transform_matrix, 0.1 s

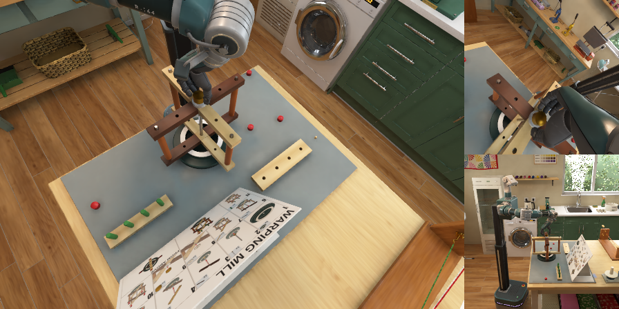R 507 -120 272, 16 8 -98, -87 -46 -18, 38, tips 15 20 124, 21 73 125, 3 73 126, -12 74 122, -27 76 110. Base. Camera 861 -227 726, -35 24 -91, 41 91 9
matrix: 0.461 -0.873 0.160 0.507 -0.887 -0.455 0.077 -0.120 0.005 -0.177 -0.984 0.272; gripper: 0.038; thumb: 0.015 0.020 0.124; index: 0.021 0.073 0.125; middle: 0.003 0.073 0.126; ring: -0.012 0.074 0.122; little: -0.027 0.076 0.110
base: 0.000 0.000 0.000

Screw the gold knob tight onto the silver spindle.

matrix: 0.459 -0.874 0.160 0.507 -0.888 -0.453 0.076 -0.120 0.006 -0.178 -0.984 0.272; gripper: 0.037; thumb: 0.015 0.022 0.124; index: 0.021 0.072 0.125; middle: 0.004 0.072 0.126; ring: -0.012 0.073 0.122
